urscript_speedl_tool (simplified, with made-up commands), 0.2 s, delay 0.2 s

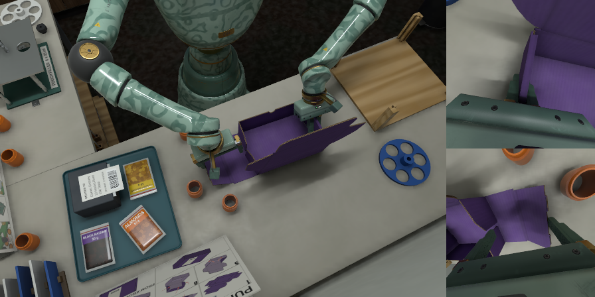R 1 842 341, 20 98 9, -92 22 -33, 110. L 299 885 447, 18 88 -44, -94 2 -35, 9. Camera 907, 1 92 40, 100 -1 0

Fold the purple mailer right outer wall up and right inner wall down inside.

right: speedl(in_tool([0.002, -0.111, -0.060, 0.10, -0.01, -0.02]), a=5)
right: rq_move(0)
left: speedl(in_tool([-0.001, -0.004, 0.000, 0.00, 0.00, 0.00]), a=5)
left: rq_move(255)
